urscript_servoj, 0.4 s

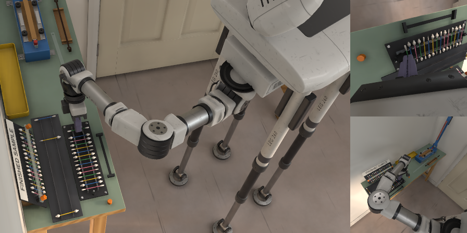R joints -10 104 98 101 85 98 112, 659 -257 844, 12 32 -94, 33 88 34, 1. Torso joints 548. Camera 1195 551 2441, -44 -34 -83, -77 62 15
servoj([-0.1781, 1.8126, 1.7057, 1.7641, 1.4829, 1.7157, 1.9467])
rq_move(252)
set_torso([0.548])

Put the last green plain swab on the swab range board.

servoj([-0.1739, 1.7927, 1.7293, 1.7658, 1.5041, 1.6972, 1.9394])
rq_move(254)
